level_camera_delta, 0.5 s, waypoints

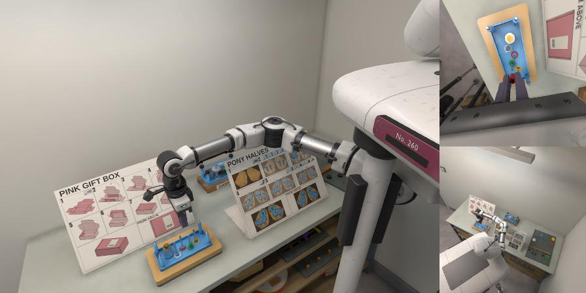R -174 581 598, 1 100 0, -47 1 88, 12. Base. Camera 730, -4 46 89, 100 9 0

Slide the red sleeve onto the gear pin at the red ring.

R478534500500496500488 B500500500
